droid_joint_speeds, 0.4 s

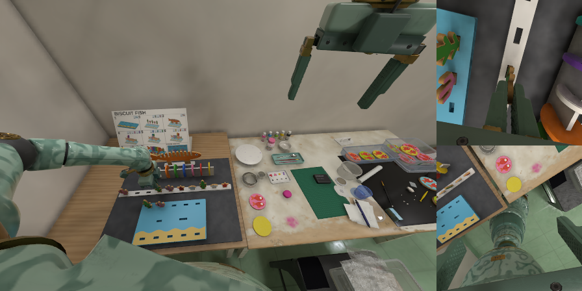R joints 133 26 -100 92 -95 121 -156, 398 -105 594, 0 0 -100, 0 -100 0, 110. L joints 68 64 -110 93 89 -58 -18, 368 405 87, 1 0 -100, 94 34 1, 7. Torso joints 480. Base. Camera 106 22 720, 67 18 -71, 26 -96 0

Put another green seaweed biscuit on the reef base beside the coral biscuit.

[0.00, 0.00, 0.00, 0.00, 0.00, 0.00, 0.00, 0.00, 0.11, 0.16, 0.00, 0.45, -0.12, -0.23, 0.38, 0.93, 0.000, 0.000, 0.000, 0.000]
